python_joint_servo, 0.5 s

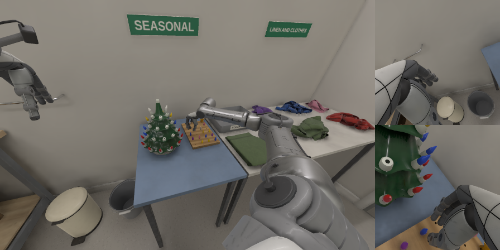R joints 39 75 -41 91 73 -50 14, 690 -523 84, -1 1 -100, 99 17 0, 22, tips 15 31 134, 26 70 136, 7 70 135, -11 43 71. L joints 104 51 -58 87 -102 96 -123, 629 72 443, 0 0 -100, -100 0 0, 104, tips 9 10 133, 25 -112 135, 6 -113 135, -11 -113 131. Torso joints 672. Base. Head -37 33. Camera 128 -56 591, 66 -51 -55, -61 -80 0
right.servo_j([0.674, 1.314, -0.712, 1.585, 1.279, -0.876, 0.250])
right.gripper.move(0.022)
right.move_thumb(0.015, 0.031, 0.134)
right.move_index(0.026, 0.070, 0.136)
right.move_middle(0.007, 0.070, 0.135)
right.move_ring(-0.011, 0.043, 0.071)
left.servo_j([1.822, 0.890, -1.018, 1.513, -1.778, 1.672, -2.151])
left.gripper.move(0.104)
left.move_thumb(0.009, 0.010, 0.133)
left.move_index(0.025, -0.112, 0.135)
left.move_middle(0.006, -0.113, 0.135)
left.move_ring(-0.011, -0.113, 0.131)
torso.move(0.672)
base.move(0.000, 0.000, 0.000)
head.move(-0.652, 0.575)

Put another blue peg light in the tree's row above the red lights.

right.servo_j([0.673, 1.301, -0.717, 1.575, 1.260, -0.869, 0.252])
right.gripper.move(0.023)
left.servo_j([1.822, 0.889, -1.018, 1.512, -1.777, 1.672, -2.152])
base.move(0.000, 0.000, 0.001)
